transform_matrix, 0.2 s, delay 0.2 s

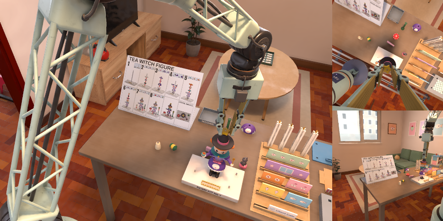R 568 -387 304, 0 0 -100, 34 -94 0, 29. Camera -125 -415 956, 70 27 -66, 38 -92 3
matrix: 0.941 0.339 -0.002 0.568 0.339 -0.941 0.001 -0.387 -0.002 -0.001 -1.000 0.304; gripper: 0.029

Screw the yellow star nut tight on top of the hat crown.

matrix: 0.947 -0.320 -0.002 0.568 -0.320 -0.947 0.002 -0.387 -0.002 -0.001 -1.000 0.304; gripper: 0.020
